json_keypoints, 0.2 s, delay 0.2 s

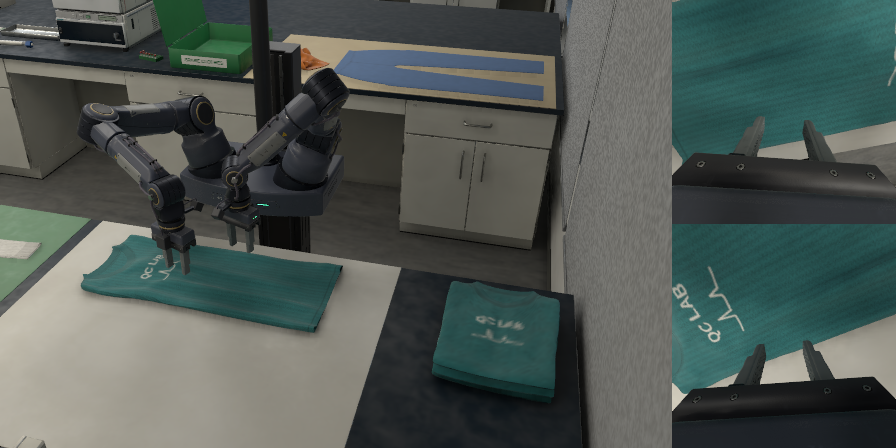R 516 -51 100, 0 0 -100, 31 95 0, 48. L 382 73 104, -1 0 -100, -31 -95 0, 50. Base. Camera 1791 718 1128, -82 -22 -53, -26 97 0
{"right": {"points": [515.8, -50.7, 220.2, 505.6, -83.4, 100.3, 526.7, -18.9, 100.1]}, "left": {"points": [383.0, 73.4, 223.9, 371.0, 40.3, 104.0, 392.8, 106.6, 103.8]}, "base": [0.0, 0.0, 0.000]}

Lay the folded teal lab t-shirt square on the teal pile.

{"right": {"points": [510.9, -20.7, 209.1, 505.4, -55.7, 89.3, 516.6, 13.0, 89.0]}, "left": {"points": [368.2, 42.1, 213.4, 361.2, 7.8, 93.4, 372.7, 76.6, 93.4]}, "base": [0.1, -0.1, 0.000]}
